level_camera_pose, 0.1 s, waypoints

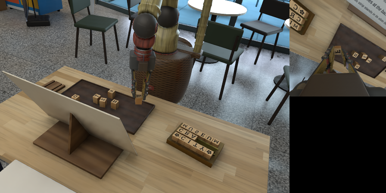R 18 541 764, -1 100 1, -100 -1 -9, 25. Base. Camera 668, 4 59 81, 100 -7 0
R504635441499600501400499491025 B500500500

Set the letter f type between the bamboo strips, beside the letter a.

R525636428500600500407500463000 B500501501
